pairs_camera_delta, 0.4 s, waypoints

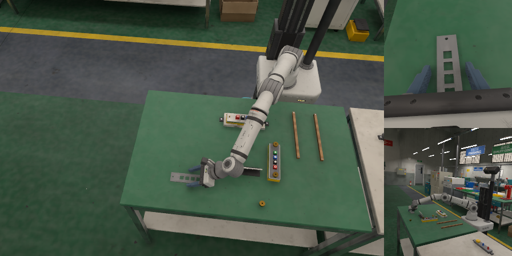R -6 222 1280, -76 29 58, 10 -83 55, 62. Base. Camera 1206, 0 -55 -83

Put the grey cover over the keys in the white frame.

position x=+0 y=+0 z=+0 grip=-50 | base forward=+0 left=+0 turn_left=+0.0
